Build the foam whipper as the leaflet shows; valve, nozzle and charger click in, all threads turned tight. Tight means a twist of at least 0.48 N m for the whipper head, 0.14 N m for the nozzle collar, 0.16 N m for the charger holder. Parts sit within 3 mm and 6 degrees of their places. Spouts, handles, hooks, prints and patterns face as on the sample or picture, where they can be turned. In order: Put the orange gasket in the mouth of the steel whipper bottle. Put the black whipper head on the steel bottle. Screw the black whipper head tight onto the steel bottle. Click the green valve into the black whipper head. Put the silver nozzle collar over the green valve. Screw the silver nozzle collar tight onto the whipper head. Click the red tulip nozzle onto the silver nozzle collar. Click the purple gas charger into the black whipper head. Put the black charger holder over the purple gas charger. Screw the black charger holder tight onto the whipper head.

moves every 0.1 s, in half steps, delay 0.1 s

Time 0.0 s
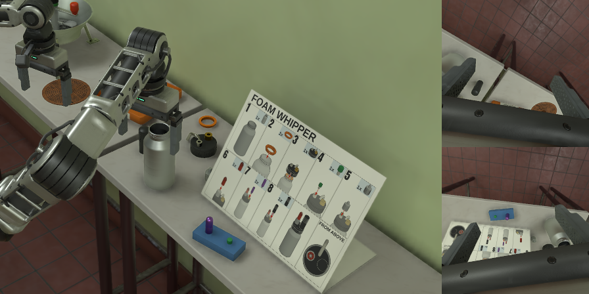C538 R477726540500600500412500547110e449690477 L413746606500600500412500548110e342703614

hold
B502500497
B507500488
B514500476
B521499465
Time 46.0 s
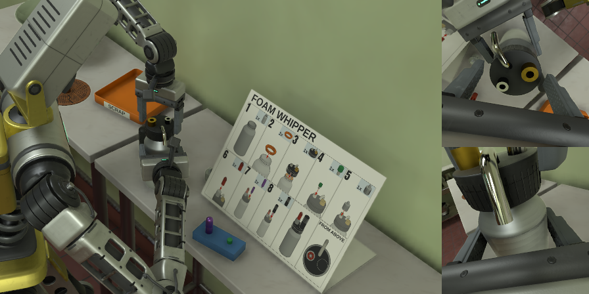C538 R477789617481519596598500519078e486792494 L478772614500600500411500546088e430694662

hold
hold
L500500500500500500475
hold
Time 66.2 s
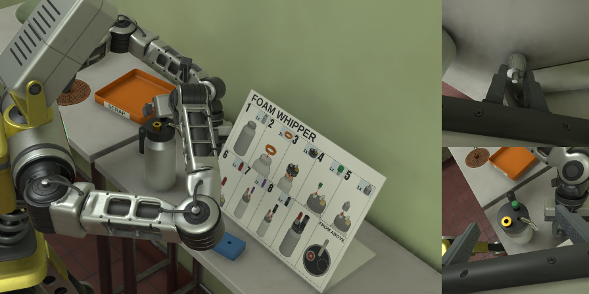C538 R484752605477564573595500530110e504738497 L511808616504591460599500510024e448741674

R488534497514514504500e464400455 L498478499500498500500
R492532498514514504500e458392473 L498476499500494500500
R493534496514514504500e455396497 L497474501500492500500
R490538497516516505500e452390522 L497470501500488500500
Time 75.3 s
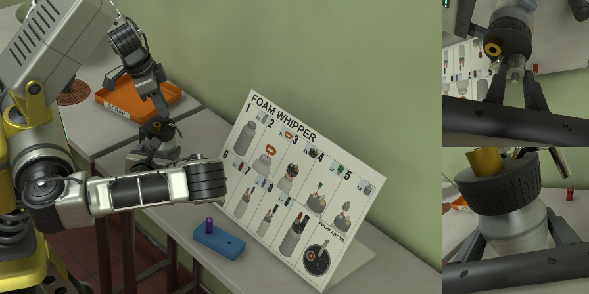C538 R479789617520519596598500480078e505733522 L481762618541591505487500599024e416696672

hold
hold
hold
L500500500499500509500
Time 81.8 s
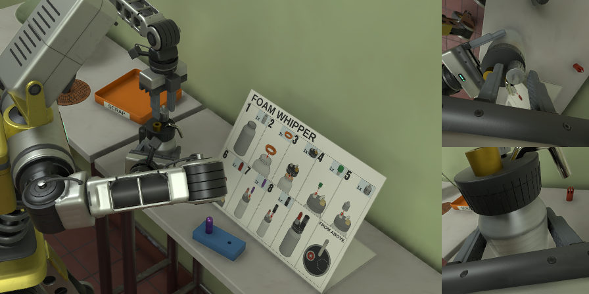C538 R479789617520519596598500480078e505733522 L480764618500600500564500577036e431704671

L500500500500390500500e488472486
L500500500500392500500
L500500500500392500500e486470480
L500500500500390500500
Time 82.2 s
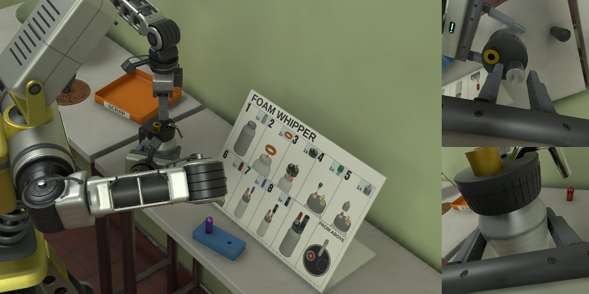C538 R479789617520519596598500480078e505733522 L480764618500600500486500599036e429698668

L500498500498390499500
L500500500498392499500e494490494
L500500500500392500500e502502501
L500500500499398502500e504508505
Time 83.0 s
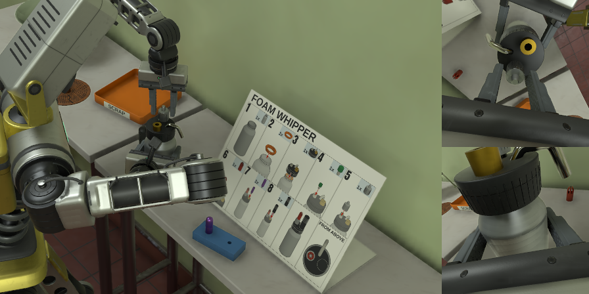C538 R479789617520519596598500480078e505733522 L480764618500600500401500511036e427695665

hold
L500500500
hold
L500500500500508500500
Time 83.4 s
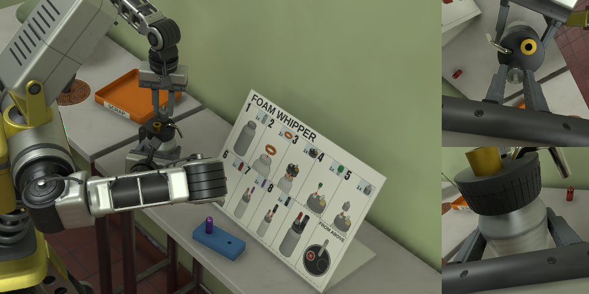C538 R479789617520519596598500480078e505733522 L480764618500600500401500511025e427695665

L500500500500544500492
L500500500500582500500
L500500500500598500500e510526518
L500500500500600500500
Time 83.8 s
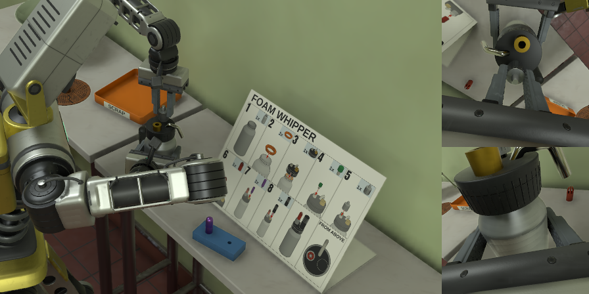C538 R479789617520519596598500480078e505733522 L480764618500600500409500542024e428698668

L500500500500602500500
L500500500500602500500e511522513
L500500500500602500500
L500500500500602500500
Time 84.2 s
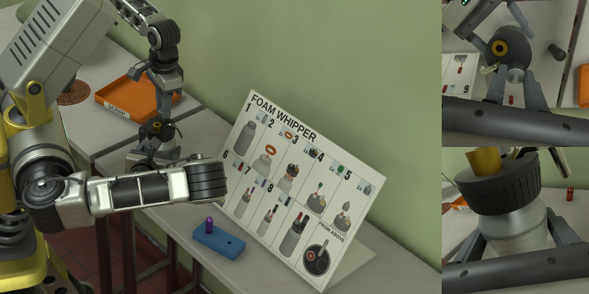C538 R479789617520519596598500480078e505733522 L480764618500600500464500593024e431704671

L500500500498602499500e508522510
L500500500498602499500
L500500500500600500500
L500500500500600500500e508520507
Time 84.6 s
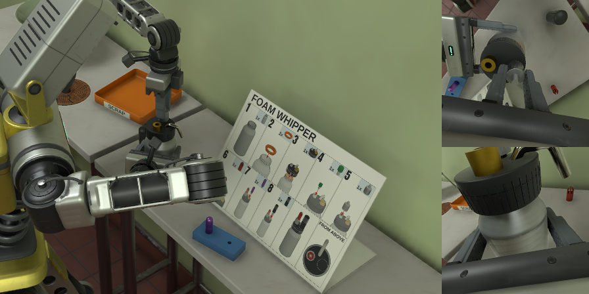C538 R479789617520519596598500480078e505733522 L480764618500600500540500592024e433709673

L500500500498602499500
L500500500498602499500
L501500498500602500500e509518505
L501500498500602500500
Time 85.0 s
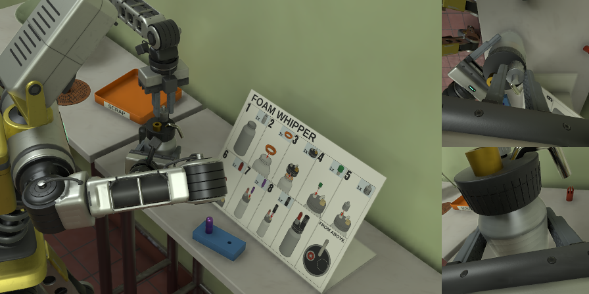C538 R479789617520519596598500480078e505733522 L480764618500600500592500538024e435714675

L498500499498602499500
R500500500500500500500 L500500500498602499500e506518506
L500500500500602500500
L500500500500602500500
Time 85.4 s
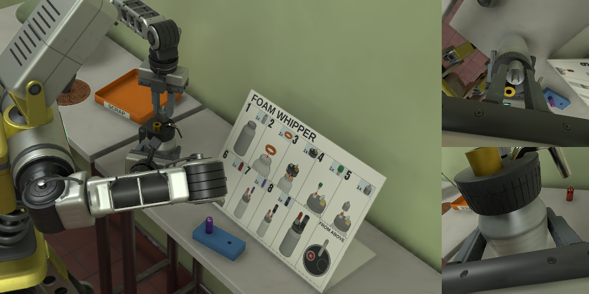C538 R479789617520519596598500480078e505733522 L480764618500600500593500462024e437718676

L500500500500602500500e505516503
L498500499500602500500
L498500499500602500500
L500500500500602500500e505514503
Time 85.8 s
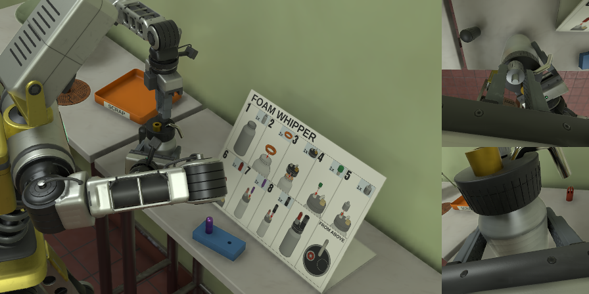C538 R479789617520519596598500480078e505733522 L480764618500600500531500405024e440723676

L500500500500602500500
L500500500500602500500
L500500500500602500500e506518501
L500500500500594500500
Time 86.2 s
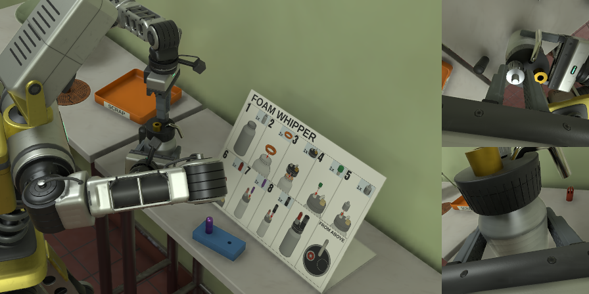C538 R479789617520519596598500480078e505733522 L480764618500600500464500407024e441726676

L500500500500558500500
L500500500500520500500
hold
hold
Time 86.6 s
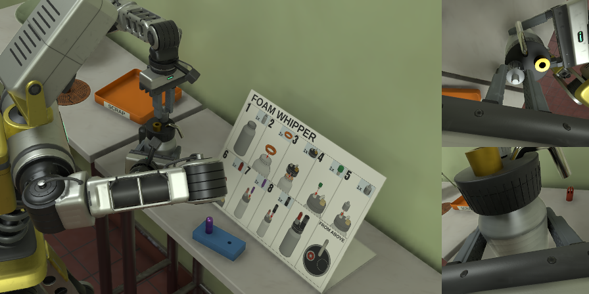C538 R479789617520519596598500480078e505733522 L480764618500600500427500432024e442728676

L500500500500500500511
hold
hold
hold
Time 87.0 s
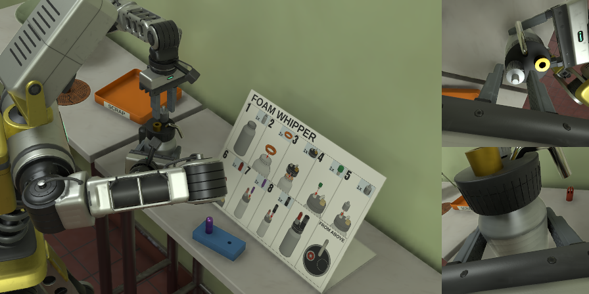C538 R479789617520519596598500480078e505733522 L480764618500600500427500432035e442728676

L500500500500476500500
L500500500500432500500e492484502
L500500500500400500500
L498500499500392500500
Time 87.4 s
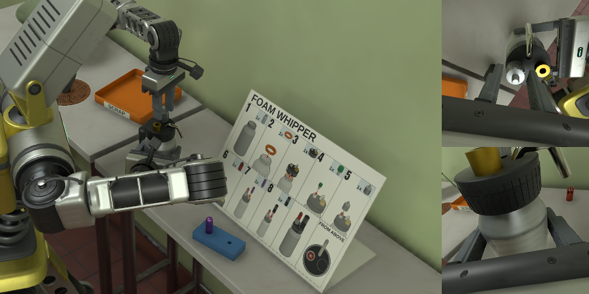C538 R479789617520519596598500480078e505733522 L480764618500600500454500411035e441727676

L500500500500390500500e490482501
L500500500500390500500
L500500500500390500500e490480501
L500500500500390500500
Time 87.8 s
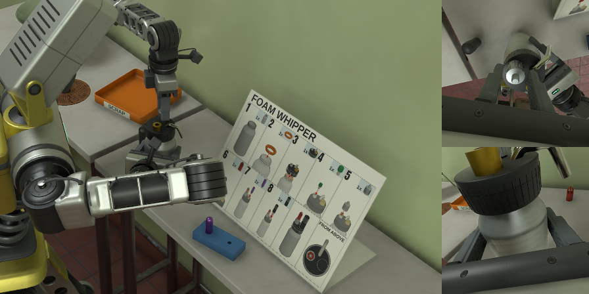C538 R479789617520519596598500480078e505733522 L480764618500600500535500406035e439723676

L500500500500390500500e489478498
L500500500500390500500
L500500500500392500500
L500500500500392500500e490480497
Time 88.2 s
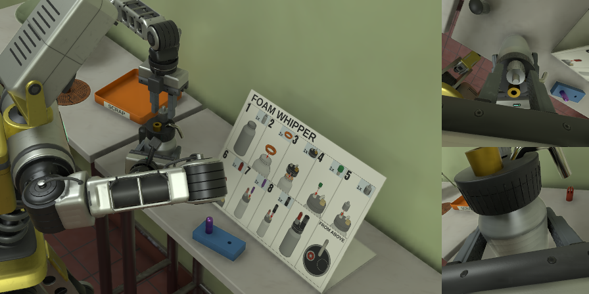C538 R479789617520519596598500480078e505733522 L480764618500600500593500463035e437718676

L500500500500390500500
L500498500500390500500e489476496
L500500500500390500500
L500500500500390500500e490476494
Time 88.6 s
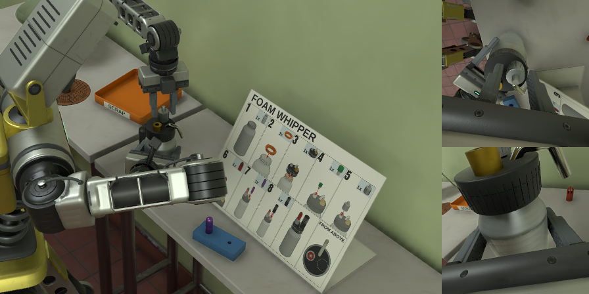C538 R479789617520519596598500480078e505733522 L480764618500600500590500544035e435714675

L500500500500392500500
L500500500498392499500e489476491
L500500500498390499500
L500500500500390500500
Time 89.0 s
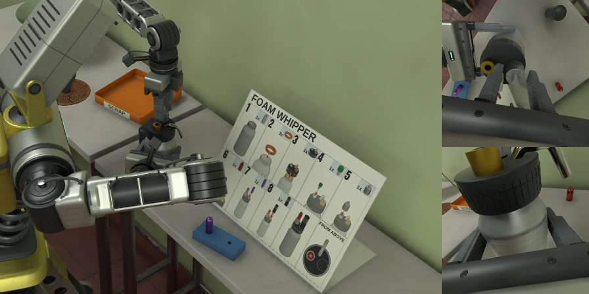C538 R479789617520519596598500480078e505733522 L480764618501600500528500596035e433709673

L500500500499390502500e489474487
L500500500499390502500
L500498500500392500500
L500500500500392500500e487472483
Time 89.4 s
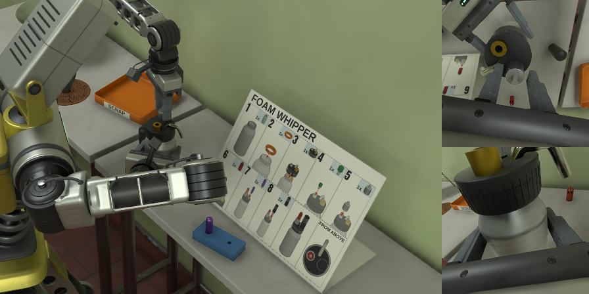C538 R479789617520519596598500480078e505733522 L480764618500600500448500585035e431703671

L500500500500390500500
L500500500500390500500
L500500500500416500500e489476484
L500500500500460500500
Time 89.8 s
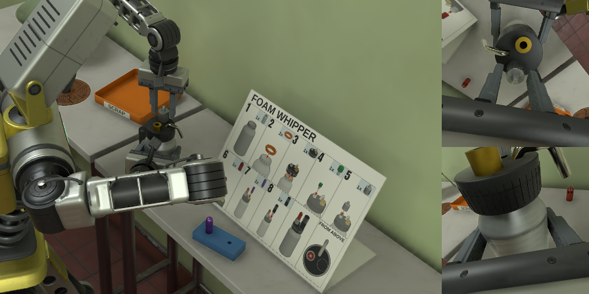C538 R479789617520519596598500480078e505733522 L480764618500600500402500521035e428698667

hold
L500500500
L500500500500500500482
hold
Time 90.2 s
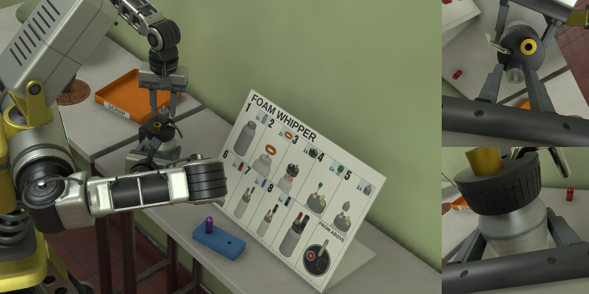C538 R479789617520519596598500480078e505733522 L480764618500600500401500511033e427696666

hold
hold
L500500500500524500492
L500500500500566500500
L500500500500594500500e510524518
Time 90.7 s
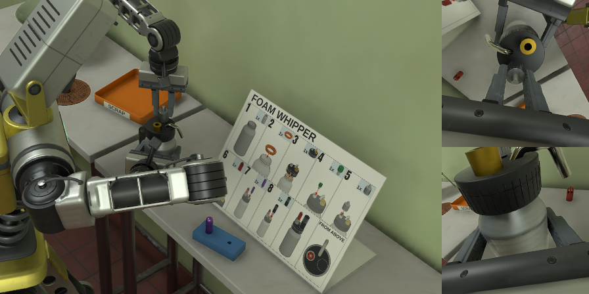C538 R479789617520519596598500480078e505733522 L480764618500600500402500518024e428696666

L500500500500600500500
L500500500500602500500
L500500500500602500500e510524515
L500500500500602500500
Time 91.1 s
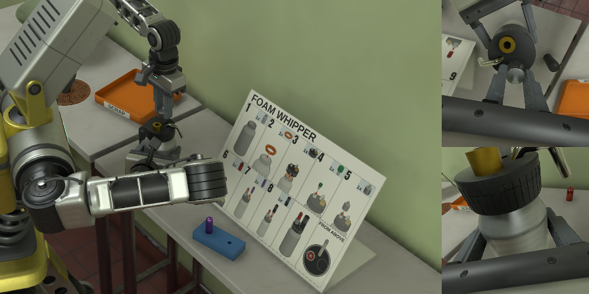C538 R479789617520519596598500480078e505733522 L480764618500600500440500580024e430702670

L500500500500602500500e509522512
L500500500500602500500
L500500500500602500500
L500500500500602500500e507520509
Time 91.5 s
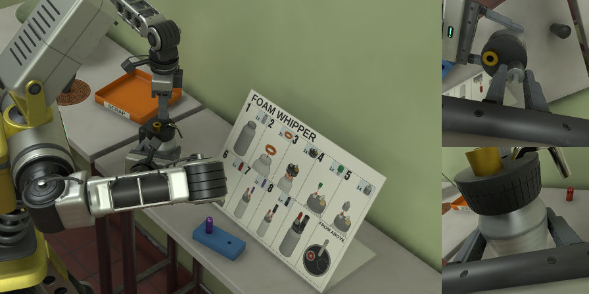C538 R479789617520519596598500480078e505733522 L480764618500600500513500599024e433707673

L500500500500602500500
L500500500500602500500
L500500500500602500500e508520507
L500500500500602500500
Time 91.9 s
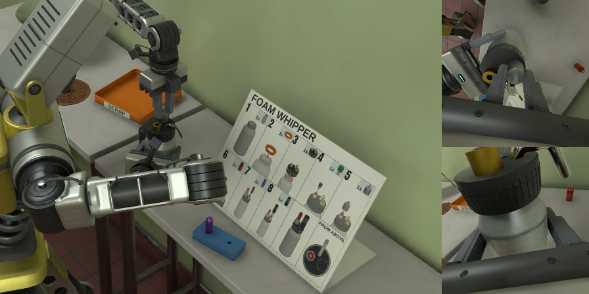C538 R479789617520519596598500479078e505733522 L480764618500600500579500562024e435713675

L500500500500602500500e506516506
L500500500500602500500
L500500500500604500500
L500500500500604500500e507518504
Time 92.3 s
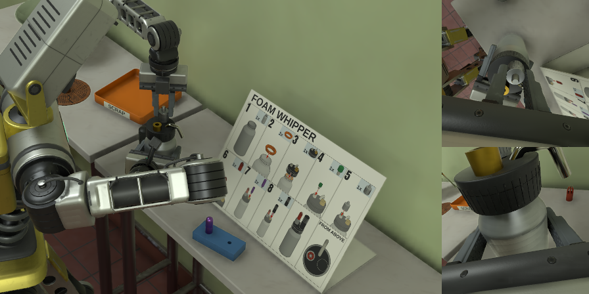C538 R479789617520519596598500479078e505733522 L480764618500600500599500489024e437717676

L500500500500602500500
L500500500500602500500
L500500500500602500500e505516503
L500500500500602500500
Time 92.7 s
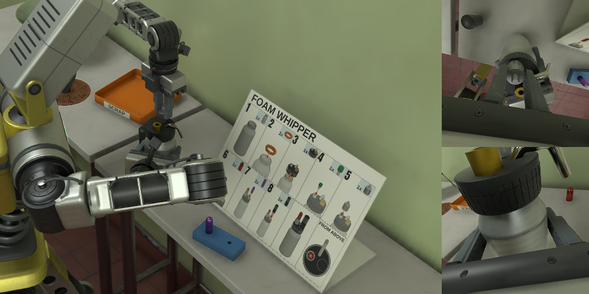C538 R479789617520519596598500479078e505733522 L480764618500600500562500422024e439721676

L500500500500602500500
L500500500500602500500e506514501
L500500500500602500500
L500500500500602500500
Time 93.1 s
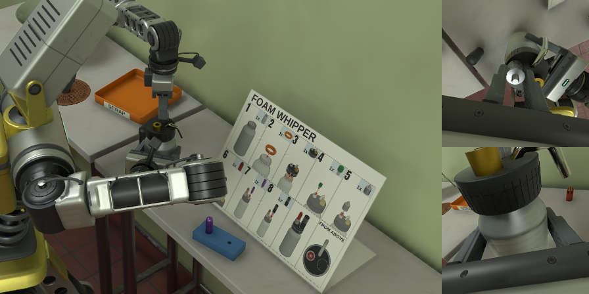C538 R479789617520519596598500479078e505733522 L480765618500600500490500401024e440725677

L500500500500602500500e506516501
L500500500500580500500
L500500500500538500500
L500500500500510500500
